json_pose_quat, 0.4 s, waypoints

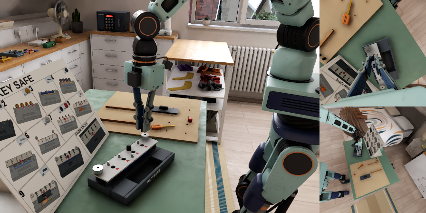R 414 364 118, 0 -1 -100, -97 24 0, 13. Base. Camera 120 995 476, 33 -86 -40, -92 -38 5
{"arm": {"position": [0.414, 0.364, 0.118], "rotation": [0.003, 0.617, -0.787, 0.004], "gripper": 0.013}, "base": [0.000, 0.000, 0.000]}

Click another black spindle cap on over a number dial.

{"arm": {"position": [0.438, 0.445, 0.118], "rotation": [0.001, 0.642, -0.767, 0.002], "gripper": 0.007}}
